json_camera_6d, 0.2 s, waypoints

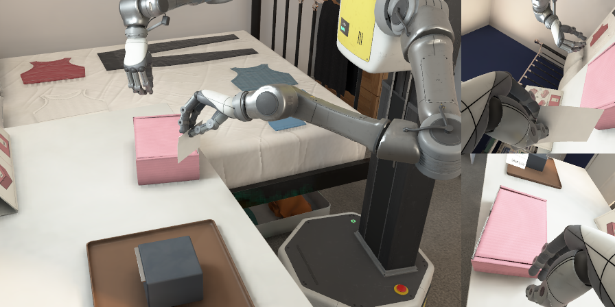R -247 -201 1595, 17 74 65, -17 67 -72, 14, tips 16 36 134, 25 65 135, 6 67 135, -11 66 131. L -91 -54 1230, -63 66 42, 58 75 -31, 0, tips 18 -46 134, 24 -59 134, 7 -57 135, -11 -54 131. Base. Camera 1578, 1 -86 -51
{"right": {"position": [-0.247, -0.201, 1.595], "rotation": [0.970, -0.011, -0.242, -0.173, 0.667, -0.725], "gripper": 0.014, "thumb": [0.016, 0.036, 0.134], "index": [0.025, 0.065, 0.135], "middle": [0.006, 0.067, 0.135], "ring": [-0.011, 0.066, 0.131]}, "left": {"position": [-0.091, -0.054, 1.230], "rotation": [0.517, -0.050, 0.854, 0.583, 0.751, -0.309], "gripper": 0.000, "thumb": [0.018, -0.046, 0.134], "index": [0.024, -0.059, 0.134], "middle": [0.007, -0.057, 0.135], "ring": [-0.011, -0.054, 0.131]}, "base": [0.000, 0.000, 0.000]}

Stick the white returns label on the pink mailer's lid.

{"right": {"position": [-0.249, -0.183, 1.577], "rotation": [0.987, -0.004, -0.161, -0.106, 0.733, -0.672], "gripper": 0.014, "thumb": [0.016, 0.035, 0.134], "index": [0.025, 0.065, 0.136], "middle": [0.006, 0.066, 0.135], "ring": [-0.011, 0.067, 0.131]}, "left": {"position": [-0.098, -0.065, 1.245], "rotation": [0.429, -0.067, 0.901, 0.686, 0.672, -0.277], "gripper": 0.000, "thumb": [0.014, -0.057, 0.129], "index": [0.023, -0.052, 0.131], "middle": [0.006, -0.052, 0.132], "ring": [-0.011, -0.054, 0.132]}, "base": [0.000, 0.000, 0.000]}
